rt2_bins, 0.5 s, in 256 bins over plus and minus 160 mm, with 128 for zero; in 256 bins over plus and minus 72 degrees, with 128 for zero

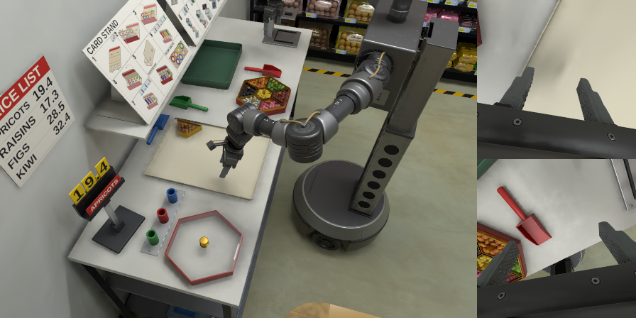R 589 -241 204, 0 0 -100, -17 -98 0, 110. L 471 579 100, 28 14 -95, 43 -90 0, 60. Base. Camera 69 1313 1186, 26 -57 -78, -91 -41 -1

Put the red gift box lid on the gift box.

0 128 128 128 128 128 128 0 105 235 128 125 133 126 116 128 128 128
